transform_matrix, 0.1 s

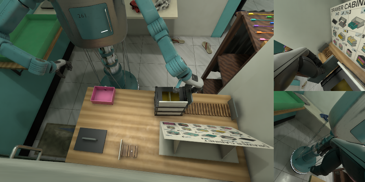R 275 -244 164, 0 0 -100, -90 44 0, 48, tips 15 15 124, 21 78 125, 4 78 125. L 578 449 219, -5 1 -100, -20 -98 0, 2, tips 15 -38 124, 20 -55 126, 4 -55 125. Base. Camera 888 158 878, -48 3 -88, 16 99 -6
right matrix: -0.443 -0.897 -0.001 0.275 -0.897 0.443 -0.003 -0.244 0.003 -0.001 -1.000 0.164; gripper: 0.048; thumb: 0.015 0.015 0.124; index: 0.021 0.078 0.125; middle: 0.004 0.078 0.125
left matrix: 0.979 -0.198 -0.049 0.578 -0.198 -0.980 0.012 0.449 -0.051 -0.002 -0.999 0.219; gripper: 0.002; thumb: 0.015 -0.038 0.124; index: 0.020 -0.055 0.126; middle: 0.004 -0.055 0.125
base: 0.000 0.000 0.000

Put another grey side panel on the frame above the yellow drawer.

right matrix: -0.443 -0.897 -0.001 0.276 -0.897 0.443 -0.003 -0.244 0.003 -0.001 -1.000 0.164; index: 0.021 0.077 0.125
left matrix: 0.978 -0.202 -0.048 0.577 -0.202 -0.979 0.022 0.447 -0.051 -0.012 -0.999 0.217; gripper: 0.000; thumb: 0.016 -0.053 0.119; index: 0.020 -0.044 0.121; middle: 0.004 -0.049 0.122
